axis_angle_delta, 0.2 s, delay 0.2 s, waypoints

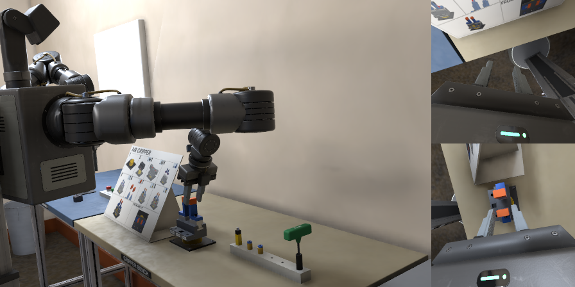R 450 -206 147, 10 40 -91, 97 -24 0, 36. L 370 183 227, 0 0 -100, -71 -70 0, 44. Base. Camera -523 -1140 500, 76 64 -14, 64 -77 -7

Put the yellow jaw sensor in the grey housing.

right position: 0.1 -0.3 2.5; rotation: 1.00 -0.08 0.04 0.3; gripper: 3.9
left position: 0.0 0.0 0.0; rotation: 0.28 -0.62 -0.74 0.4
base: 0.0 0.0 0.0
